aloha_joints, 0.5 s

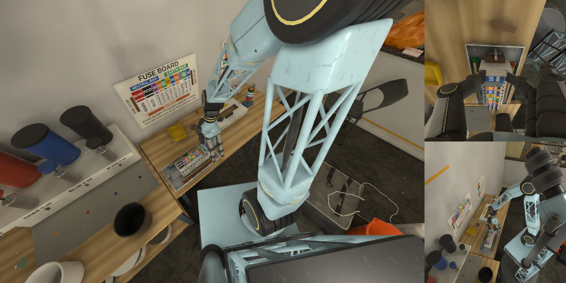R joints -11 13 6 136 16 38 152, 427 167 95, -15 16 -98, -84 -54 5, 37, tips 0 -30 175, 30 102 174, 0 31 177, -30 99 175. Torso joints 468. Camera 10 193 757, 55 -8 -83, -15 -99 0
[-0.197, 0.219, 0.105, 2.374, 0.279, 0.669, 2.649, 0.25, 0.000, -0.030, 0.175, 0.030, 0.102, 0.174, 0.000, 0.031, 0.177, -0.030, 0.099, 0.175, 0.468]

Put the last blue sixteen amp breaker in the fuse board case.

[-0.188, 0.243, 0.108, 2.380, 0.297, 0.639, 2.623, 0.15, 0.000, 0.007, 0.157, 0.030, 0.108, 0.170, 0.000, -0.025, 0.146, -0.030, 0.098, 0.175, 0.468]
